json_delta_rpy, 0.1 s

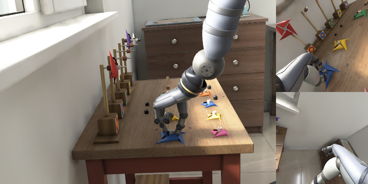R 545 -226 419, 0 0 -100, 100 0 0, 96, tips 15 -12 123, 21 106 124, 4 106 125, -13 107 122, -28 104 102. L 292 560 27, 6 1 -100, -99 -15 -6, 11, tips 15 -29 124, 15 -65 126, 6 -44 74, -10 -40 66, -22 -39 60. Base. Camera -214 1243 393, 64 -71 -29, -76 -65 -8

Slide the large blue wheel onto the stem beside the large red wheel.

{"left": {"grip": 0.05, "thumb": {"thumb_x": 0.0, "thumb_y": -2.6, "thumb_z": 0.0}, "index": {"index_x": 0.6, "index_y": 2.8, "index_z": 0.0}}}
